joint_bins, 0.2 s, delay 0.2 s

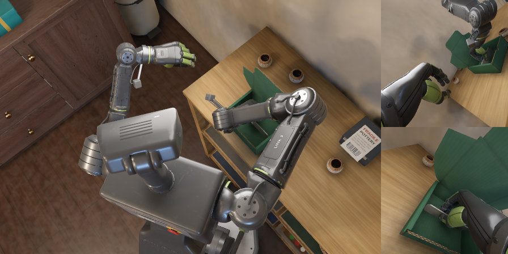R joints 94 13 -127 114 -131 88 -36, 425 -88 40, 7 -4 -100, 85 -51 8, 0, tips 15 39 124, 24 53 126, 6 53 125, -10 43 56, -22 42 51. L joints 23 19 6 109 75 -85 -53, 487 158 192, 37 -40 -84, -23 83 -50, 16, tips 15 -31 124, 24 -62 125, 6 -62 125, -10 -40 66, -21 -39 60. Torso joints 451. Base. Camera -139 -292 1450, 30 26 -92, 37 -92 -14

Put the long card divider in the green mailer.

128 128 128 128 128 128 128 9 128 124 129 128 133 128 128 132 128 128 128 128 128 128 128 128 128 128 128 128 128 128 44 128 128 128 128 128 128 128 128 128 128 128 128 128 128 128 128 128 128 128
